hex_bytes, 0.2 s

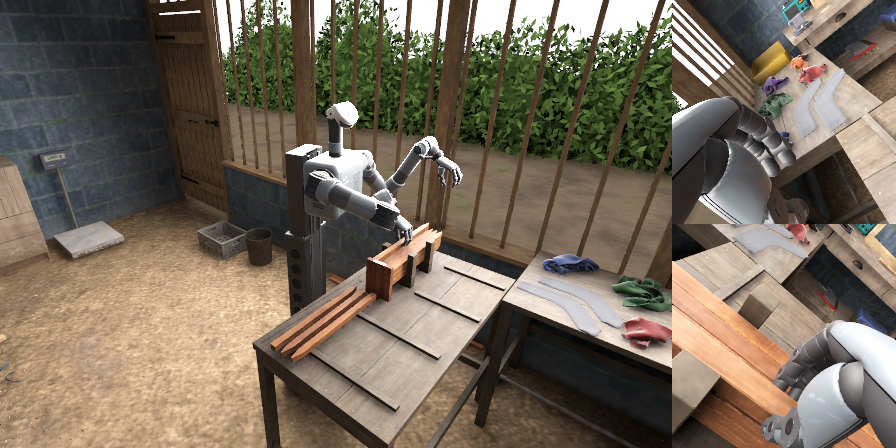R 312 854 1564, 1 100 0, 78 0 -62, 19, tips 17 28 124, 25 64 125, 6 63 125, -14 63 121. L 553 646 1761, 15 98 -12, -77 20 60, 32, tips 17 -23 123, 26 -71 125, 6 -71 124, -15 -72 121. Base. Camera 1815, 0 44 90, 100 0 0

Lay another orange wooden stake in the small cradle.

7F37F4813800800800F52800800800800800800800800800800800800800800800800800800AA2800800800800800800800800800800800800800800800
